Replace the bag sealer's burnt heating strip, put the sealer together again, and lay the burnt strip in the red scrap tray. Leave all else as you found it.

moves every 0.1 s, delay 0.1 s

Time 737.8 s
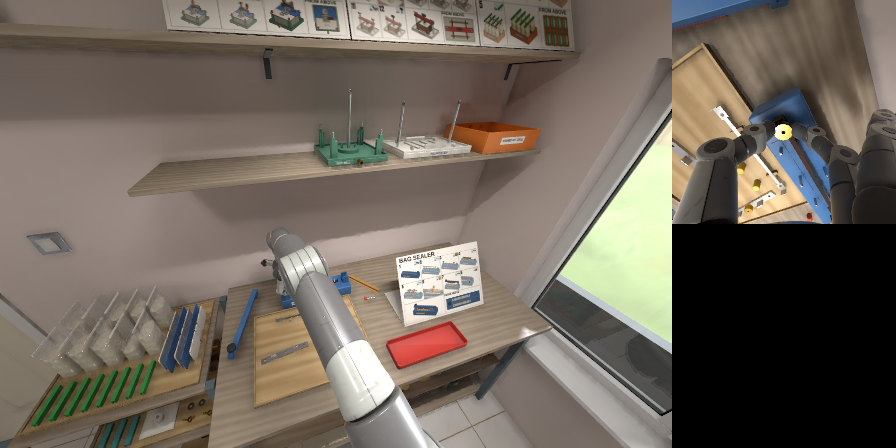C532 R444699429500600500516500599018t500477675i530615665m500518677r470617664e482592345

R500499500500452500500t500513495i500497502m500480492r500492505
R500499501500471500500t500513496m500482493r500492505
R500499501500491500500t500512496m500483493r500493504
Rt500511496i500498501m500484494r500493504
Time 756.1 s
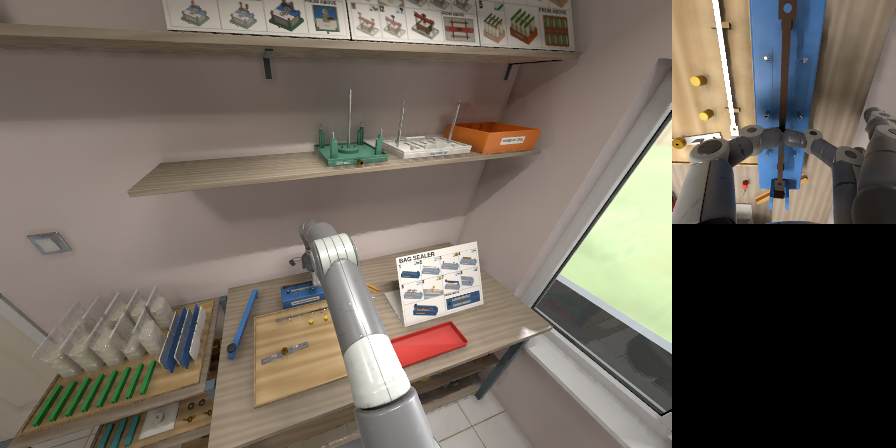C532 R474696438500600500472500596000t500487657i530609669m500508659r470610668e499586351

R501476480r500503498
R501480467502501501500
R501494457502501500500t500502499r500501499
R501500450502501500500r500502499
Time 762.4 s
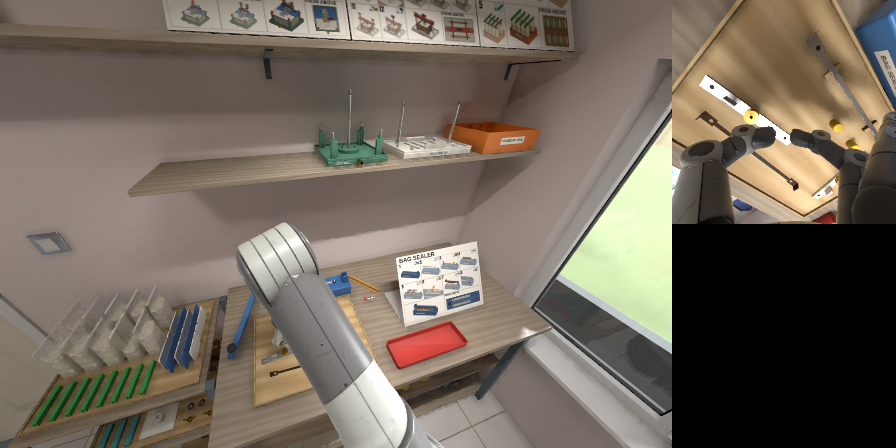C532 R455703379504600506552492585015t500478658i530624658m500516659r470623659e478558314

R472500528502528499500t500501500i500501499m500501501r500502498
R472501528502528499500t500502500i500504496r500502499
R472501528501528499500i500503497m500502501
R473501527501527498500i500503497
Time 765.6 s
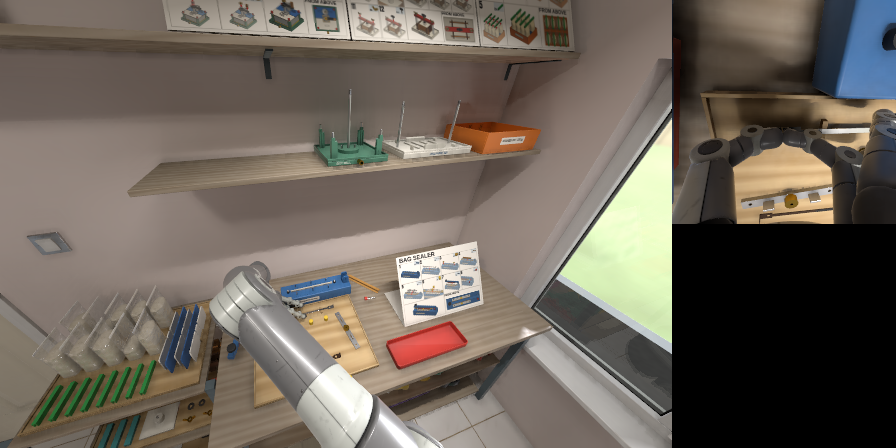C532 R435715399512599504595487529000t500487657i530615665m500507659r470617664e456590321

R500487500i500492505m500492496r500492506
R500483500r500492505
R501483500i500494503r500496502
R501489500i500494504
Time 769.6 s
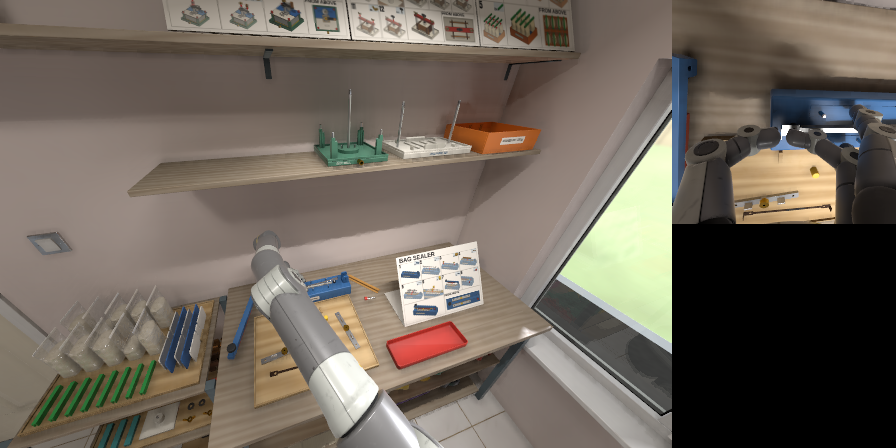C532 R440701428512599503595488529006t500483657i530594677m500513659r470595677e467602339

Rm500501501
R500499500
R500492500
R500485499m500500501
R500483499i500515492m500501500r500515492
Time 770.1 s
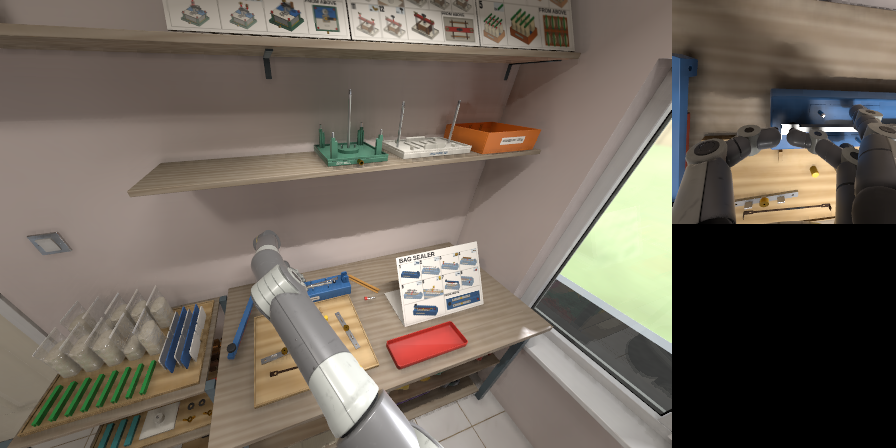C532 R440700428512599503595488529006t500484657i530594677m500514660r470595677e467601338

R500485500t500499500i500520489r500520488
R500491501i500520488m500501500r500521487
Ri500516489r500515489
Ri500511491r500511492
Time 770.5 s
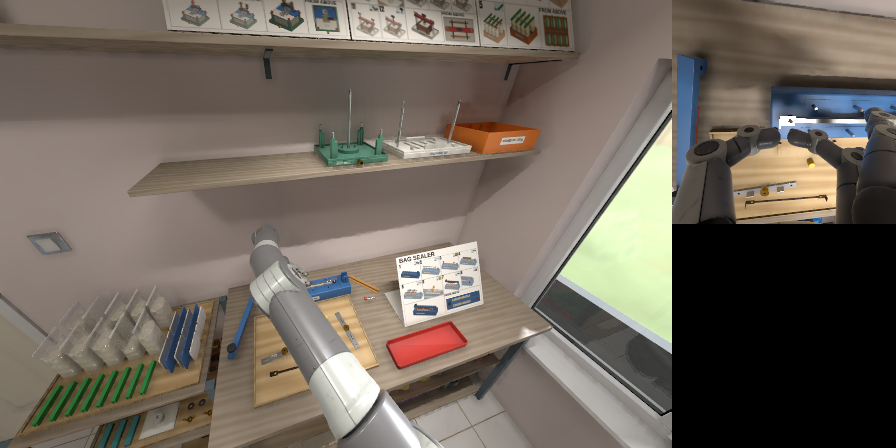C532 R440693428512599503595488529008t500483657i530614665m500514660r470616665e467598337

Ri500507494r500507494
Rt500499501i500503497m500501501
Rt500491509i500503497m500509508
Rt500471520m500532519
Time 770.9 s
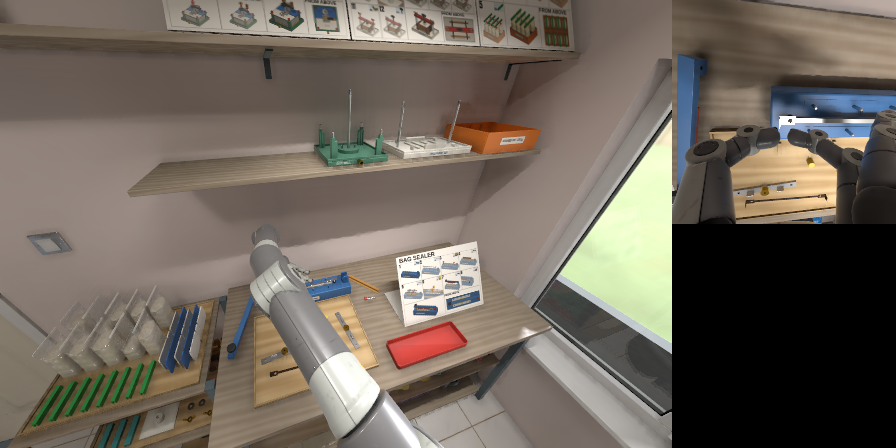C532 R440694428512599503595488529008t500483657i530620661m500515660r470624658e468598337

Rt500443521m500552519
Rt500439511i500503497m500559510
Rt500451500i500503497
Ri500503497m500526496
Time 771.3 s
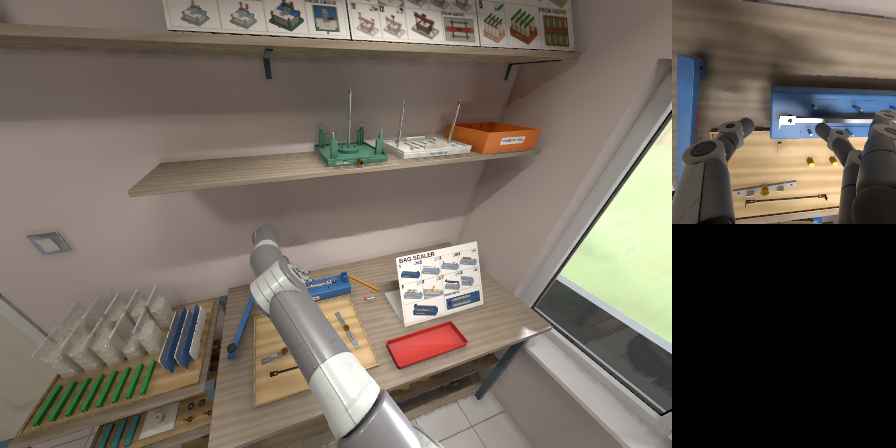C532 R440694428512599503595488529106t500435681i530619662m500565682r470624657e468598338

Rt500487496i500503497
hold
R501498500t500502499i500508493m500497500
R506487501499494500500t500510499m500488500
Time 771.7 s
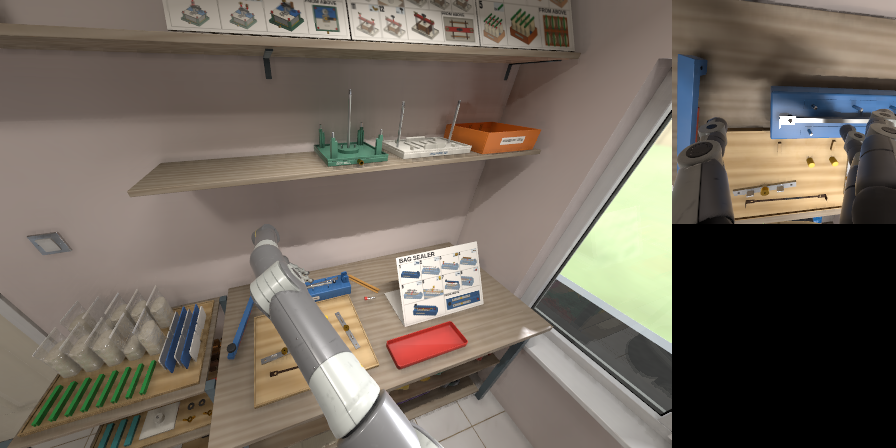C532 R440694428512599503595488529152t500409677i530616664m500590678r470624657e468598338

R513478503499487501500t500510499
R521482505500480502500t500510499m500490499
R527492507499473502500t500508499m500490499
R529498508498471502500t500508500m500489500
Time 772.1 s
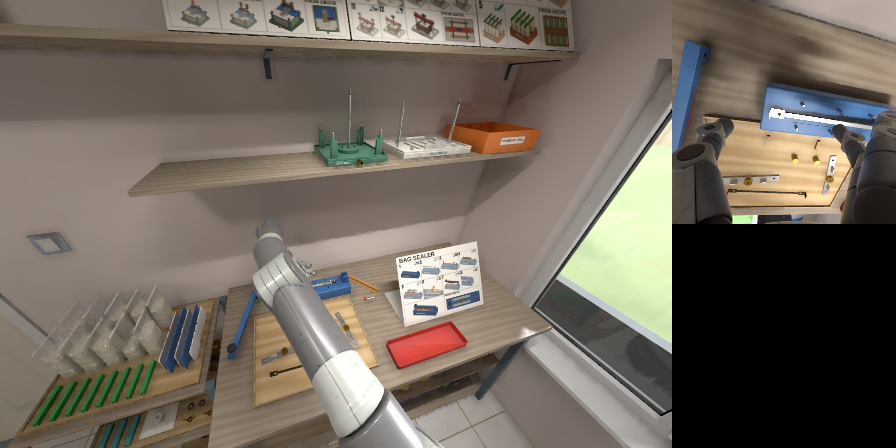C532 R445687429510599505588489547134t500420676i530621660m500577678r470624657e471590337

R529500509499471502500t500507500m500488500
R529499508499470502500t500507500m500488500
R529499507498470501500t500507500m500488500
R529500508498471501500t500508500m500488500
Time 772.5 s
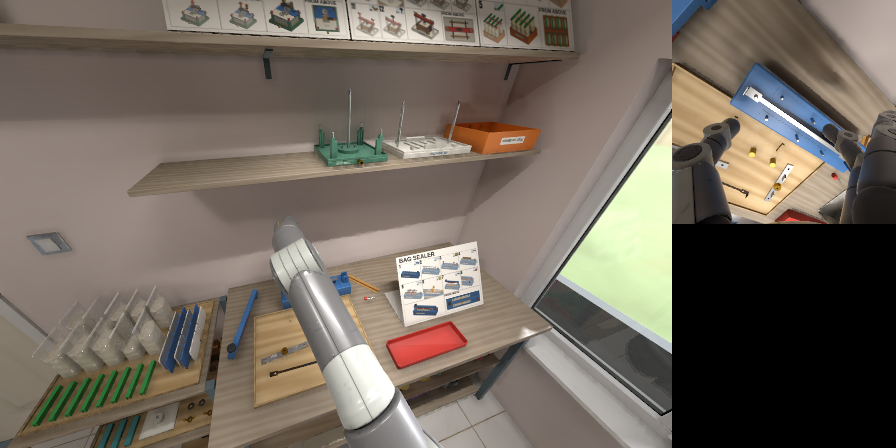C532 R458686433504600506557493582111t500428676i530621660m500563678r470624657e481583340

R529500509498471501500t500508500m500488500
R529499509498471501500t500509500m500488500
R528500508497471501500t500509500m500488500
R528501508498471500500t500510500m500488500
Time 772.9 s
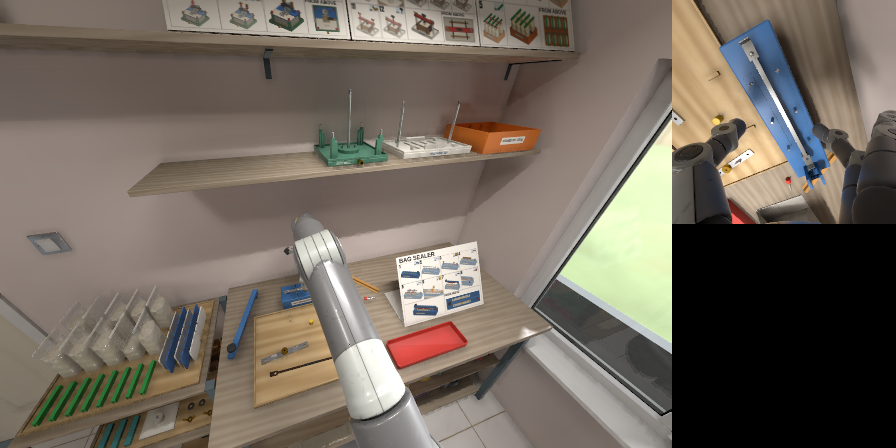C532 R471686437501600504515496599088t500437676i530621660m500548678r470624657e492580345

R526504507498474500500t500510500m500488500
R519511505498481500500t500510500m500488500
R511517504499489500500t500511500m500488500
R504512502500495500500t500511500m500489500
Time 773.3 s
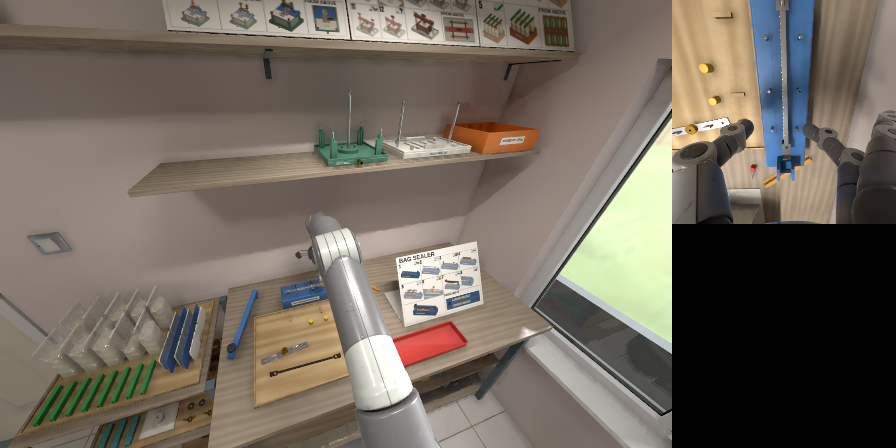C532 R482690440500600500474500597060t500449676i530621660m500532678r470624657e501584350

R502504500t500512500m500495500
Rt500512500m500496500
Rt500513500
Rt500513500m500498500
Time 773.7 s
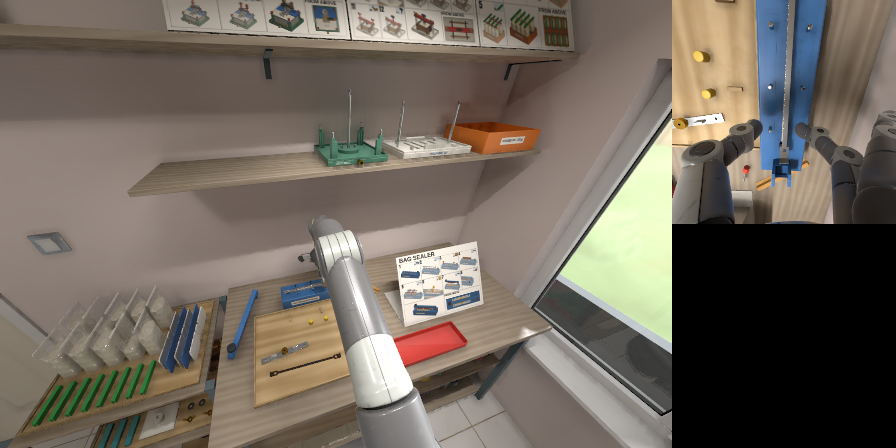C532 R483692440500600500471500596041t500460676i530621660m500525678r470624657e501584351

Rt500502499m500497499
Rt500503499i500502498m500493498r500498502
Rt500503500i500503497m500499500r500501500
Rt500506499i500502498m500497499r500499501
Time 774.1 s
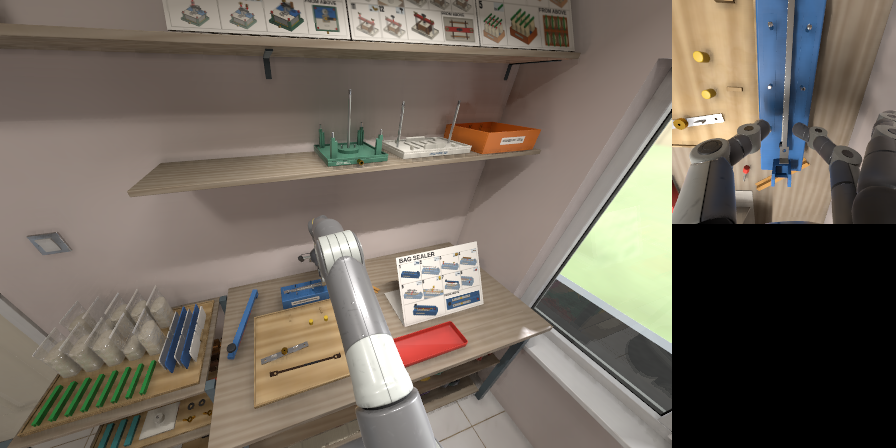C532 R483692440500600500471500596029t500469676i530621660m500521677r470624657e501584351

Rt500508498i500499500m500493498r500496503
Rt500501500i500504496m500502501r500501499
Rt500502500i500505496m500499500r500502498
Rt500500501i500505496m500506502
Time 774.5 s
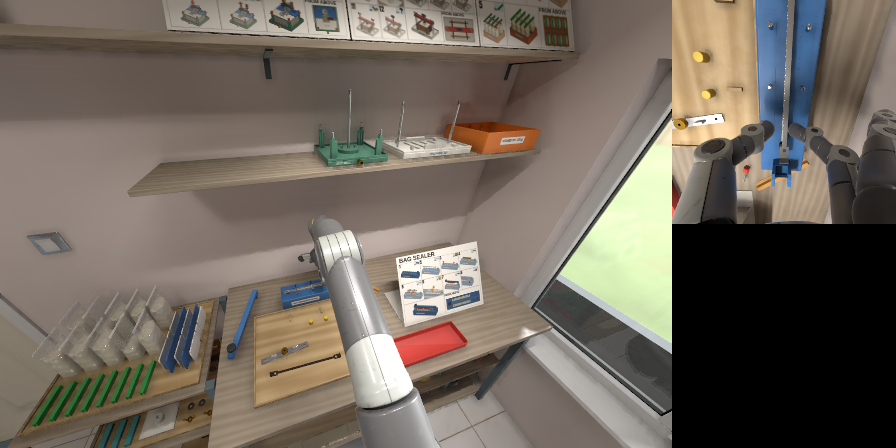C532 R483692440500600500471500596018t500475675i530617663m500516676r470619662e501584351

Ri500505496r500505496
Ri500504496m500504501
hold
R500501500i500503497r500501499
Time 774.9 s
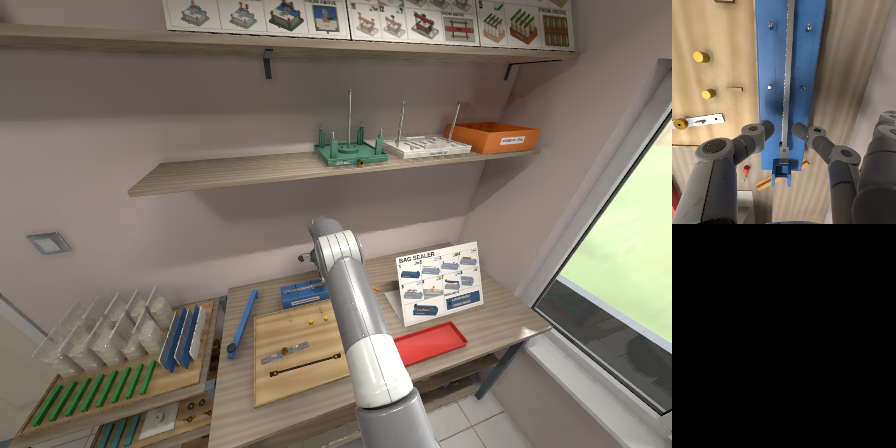C532 R483692440500600500472500596023t500475676i530622659m500521678r470623658e501584351

R499505500
R499509499i500503497
R499510499i500503497
R500509500500500499500
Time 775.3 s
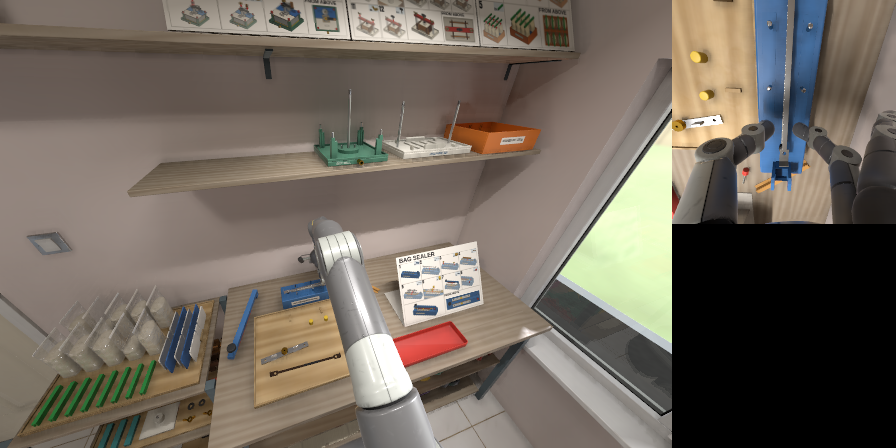C532 R483694440500600500471500596024t500475676i530621660m500522678r470625657e501585351

R500508500i500503497
R500508500
R501505499
Ri500503497
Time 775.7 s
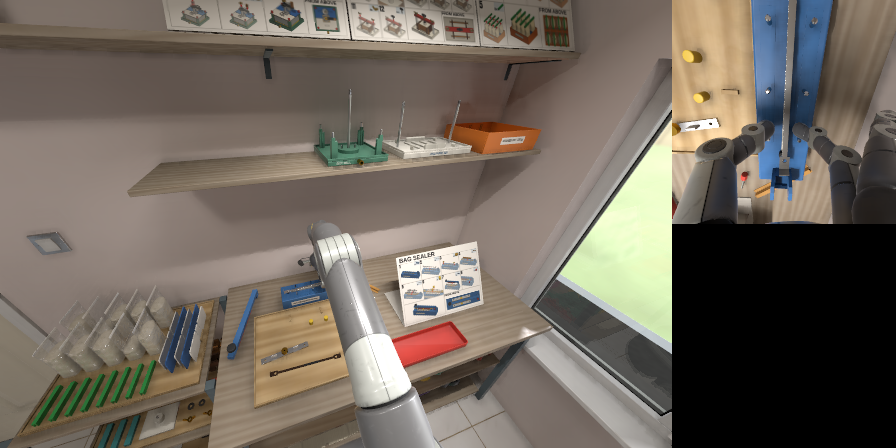C532 R483698440501600500471500596024t500475676i530619662m500522678r470625657e501587352

R501499499
R501500498i500503497
Ri500503497
R501500499i500503497
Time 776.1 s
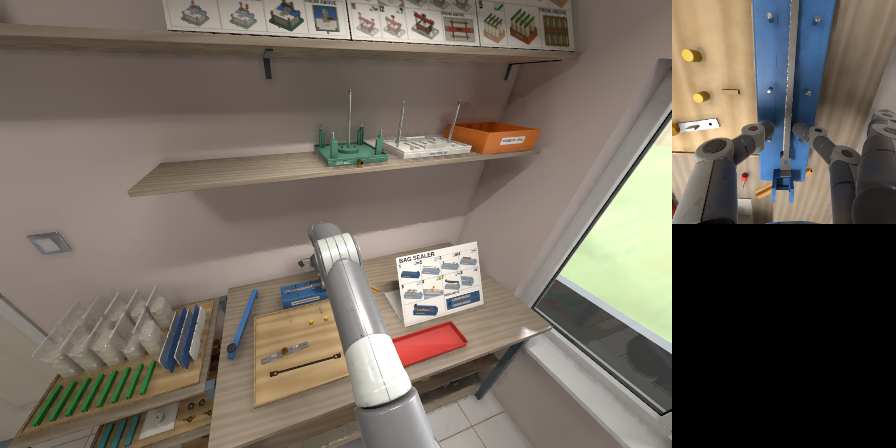C532 R483698439501600500472500596024t500475676i530618663m500522678r470625657e501587352

R501500499
R501500499i500505496
Ri500506495
hold
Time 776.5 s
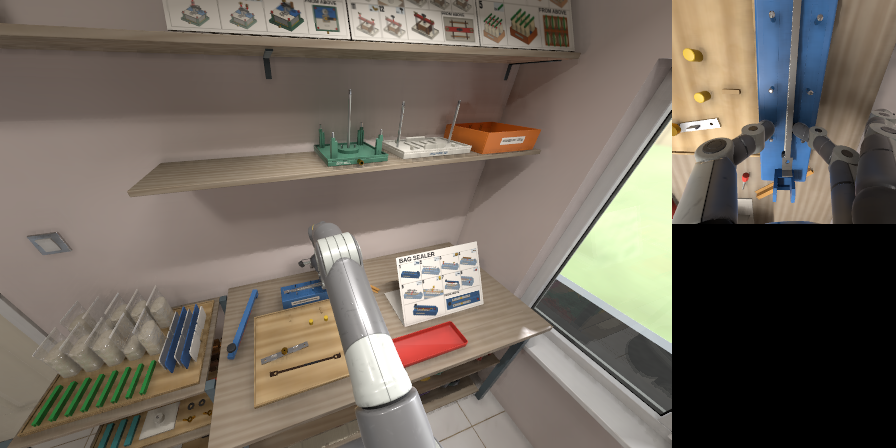C532 R484699439501600500471500596024t500475676i530616665m500522678r470625657e501586352

Ri500505496
Ri500505496
Ri500505496
Ri500503497
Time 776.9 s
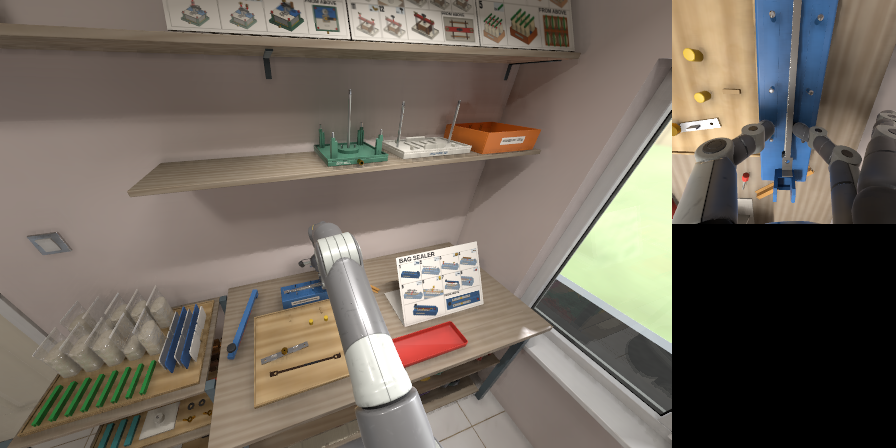C532 R484698439501600500471500596024t500475676i530621660m500522678r470625657e501586352

hold
hold
R501500499
hold
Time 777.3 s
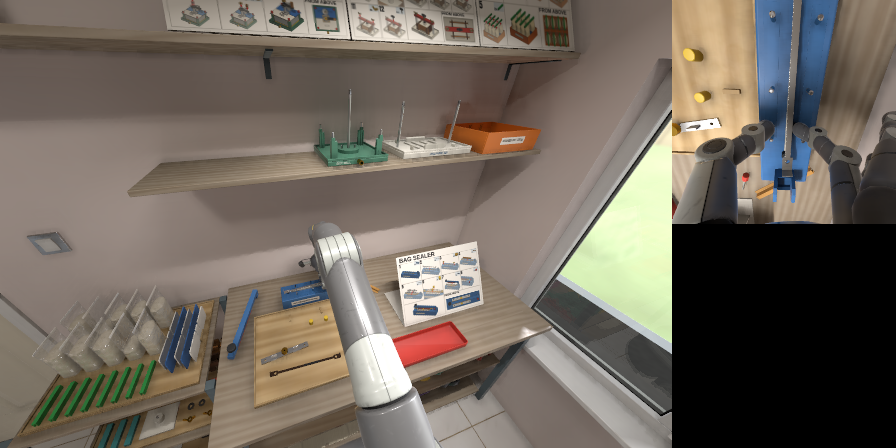C532 R484699439501600500471500596024t500475676i530624657m500522678r470625657e501586351

R500500499
R500500499
hold
R500500499
hold
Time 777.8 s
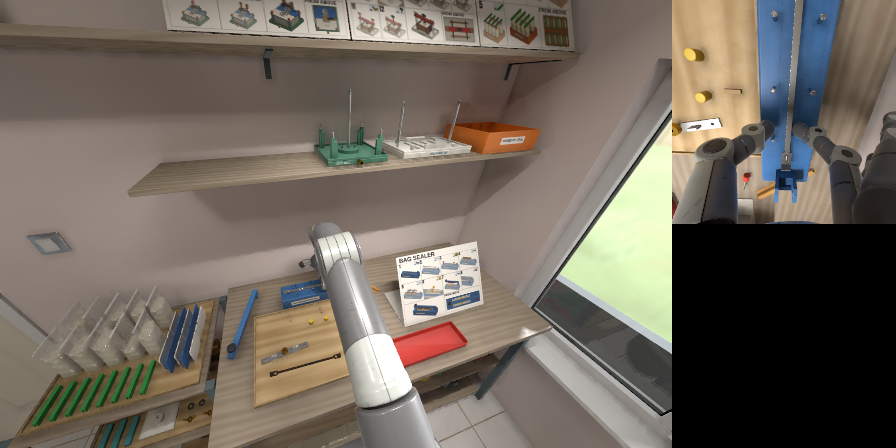C532 R484699438501600500471500596024t500475676i530624657m500522678r470625657e501586351

R500500500t500497500m500503500
R500498502
R499496504m500503500
R499493504t500499500
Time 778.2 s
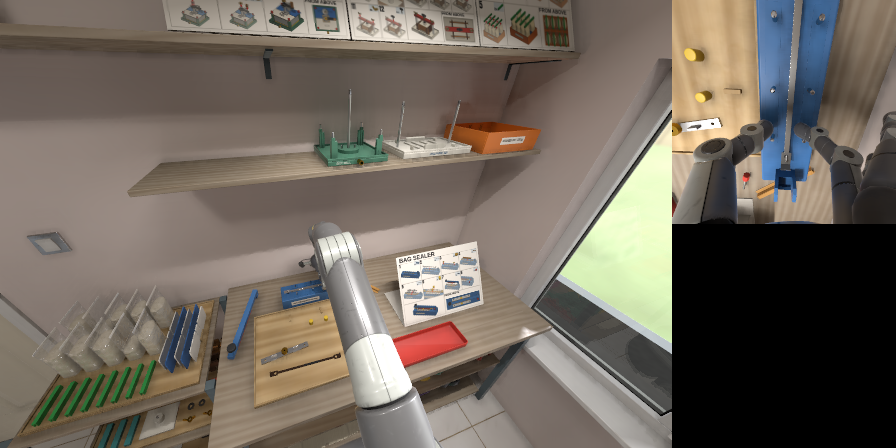C532 R484698439501600500472500596028t500473676i530624657m500524678r470625657e501586351

R500490502
R500488501
R500488501
R499493501
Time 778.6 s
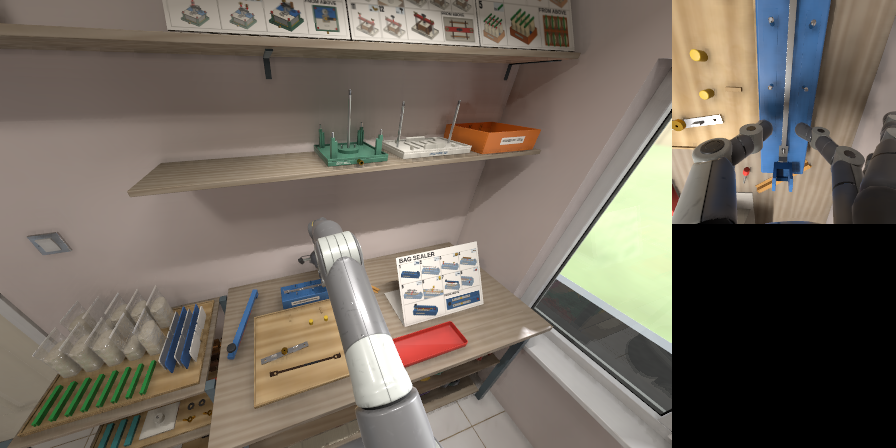C532 R484694440500600500471500596030t500472676i530624657m500526678r470625657e501585351

hold
R500500500
hold
hold
R498487493t500499500m500501500
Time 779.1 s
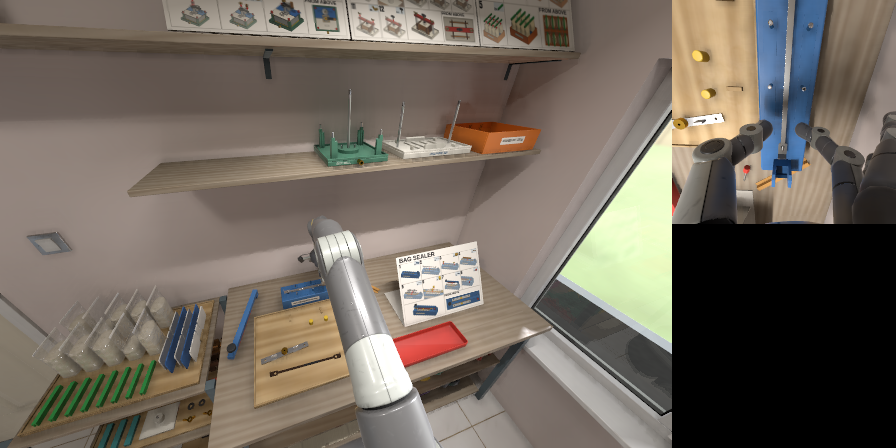C532 R483693440501600500471500596030t500472676i530624657m500526678r470625657e501584351

R494477485500499500500
R487481472
R482494460499498500500e489469475
R480499455499498500500e488470473
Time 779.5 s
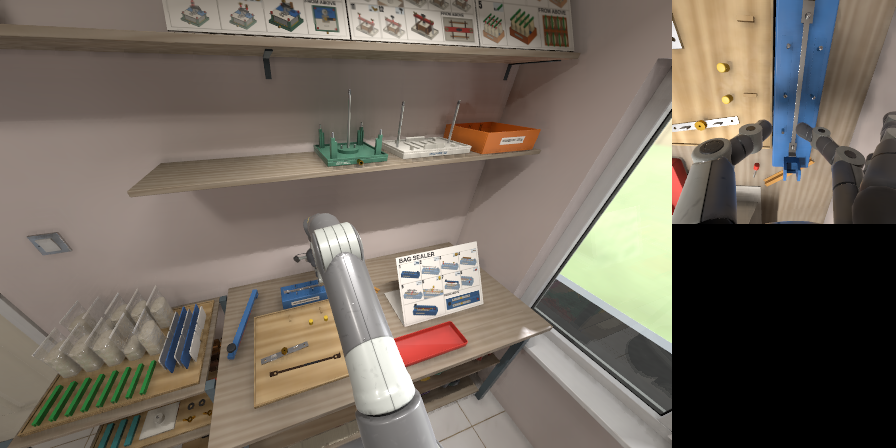C532 R479686431500600500470500595031t500472676i530624657m500526678r470625657e500575345

R480499454500498500500
R480499455500498500500
R480500455499498500500
R480500455499498500500
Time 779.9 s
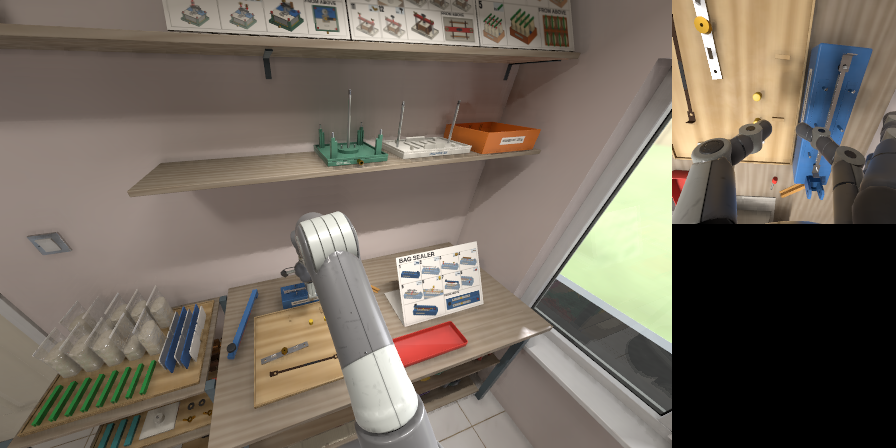C532 R470686410500600501467499594032t500471676i530624657m500526678r470625657e495562333

R480500455499498500500
R480500455499498500500
R480500455499498499500
R480502455499498499500
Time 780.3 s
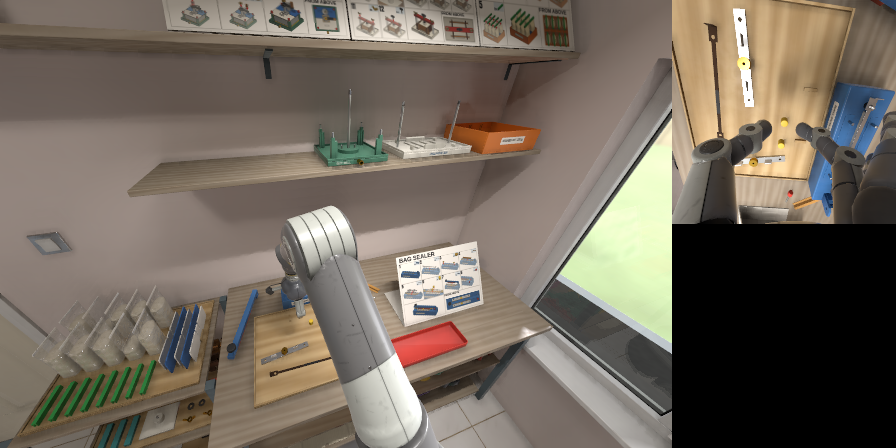C532 R461686390500600501464499593032t500471676i530624657m500526678r470625657e493554322

R481505457499497500500
R484512462
R487520469500499500500
R490527478500499500500
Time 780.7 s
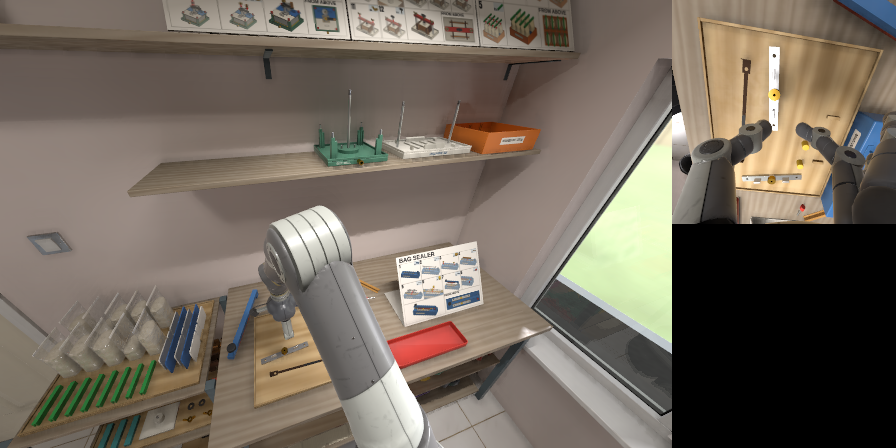C532 R454690372500600500461500592032t500471676i530624657m500526678r470625657e490549313

R493531486
R497530493
R499524497
R500513499
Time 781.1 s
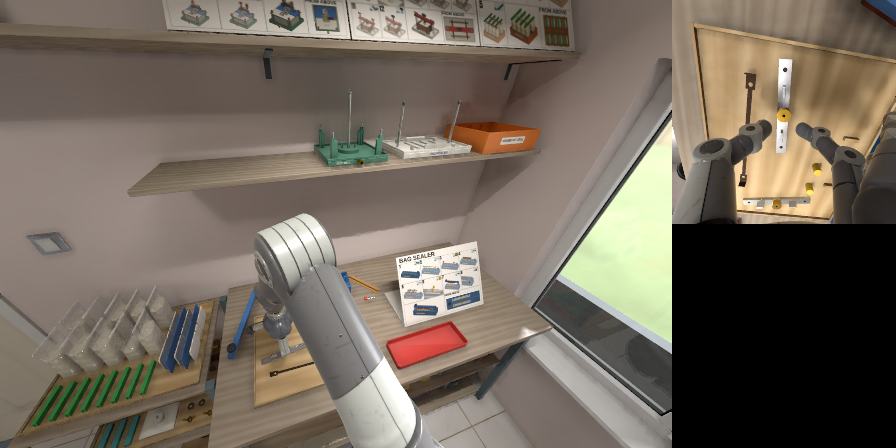C532 R451703366500600500461500592032t500471676i530624657m500526678r470625657e484554316

R500504500
hold
hold
R499505501
R498510501
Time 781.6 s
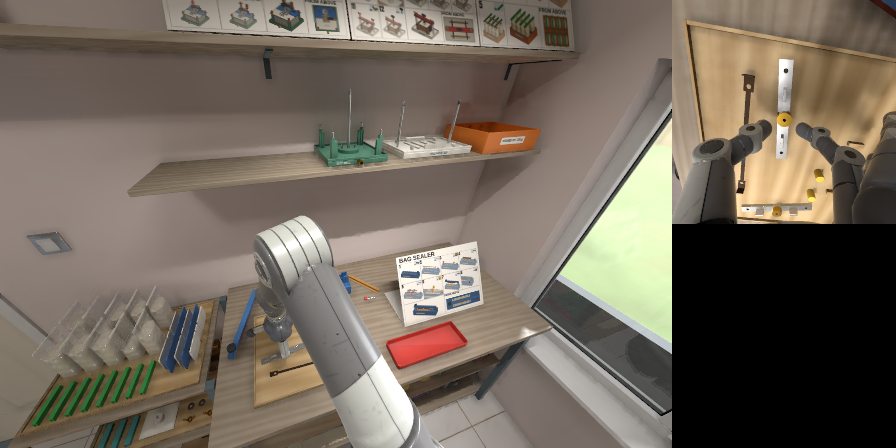C532 R451705366500600500461500592032t500471676i530624657m500526678r470625657e483556317

R498512501499499500500
R499511501
R500511500
R500510500
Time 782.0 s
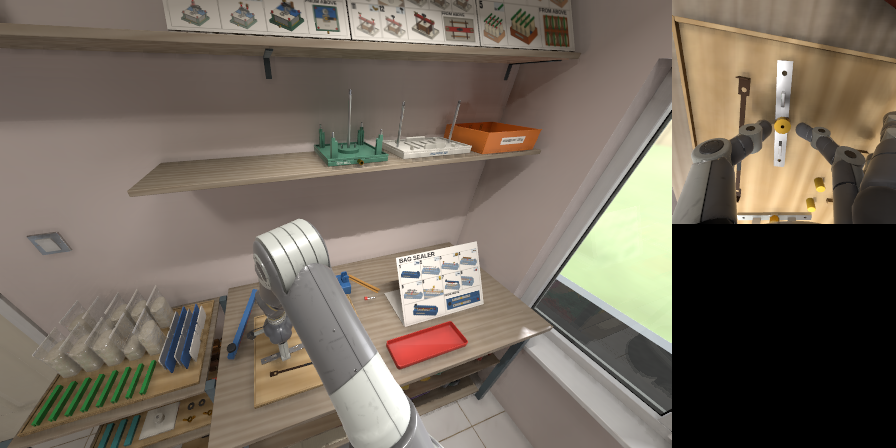C532 R450710367500600499460501592032t500471676i530624657m500526678r470625657e481559320

R500506500
hold
hold
Rt500504500m500496500
